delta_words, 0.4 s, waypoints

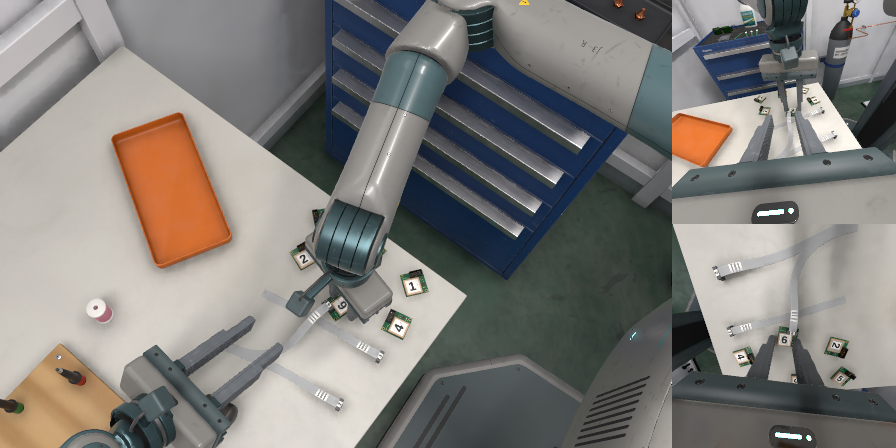R 23 945 269, 1 100 0, -60 0 80, 33. L -93 833 184, 60 50 63, 73 0 -69, 40. Camera 962, 1 92 38, 100 -1 0

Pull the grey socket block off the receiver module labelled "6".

R down 3 away 1 close 33 L right 0
